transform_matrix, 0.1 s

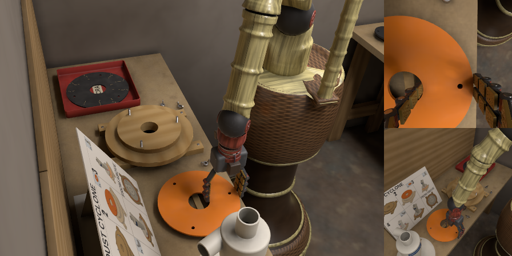R 341 360 35, 0 0 -100, -100 -10 0, 91. Camera 672 1126 992, -21 -73 -65, -97 24 5
matrix: 0.097 -0.995 0.001 0.341 -0.995 -0.097 0.002 0.360 -0.001 -0.001 -1.000 0.035; gripper: 0.091

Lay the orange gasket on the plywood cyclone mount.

matrix: 0.096 -0.995 0.001 0.341 -0.995 -0.096 0.001 0.360 -0.001 -0.001 -1.000 0.037; gripper: 0.081
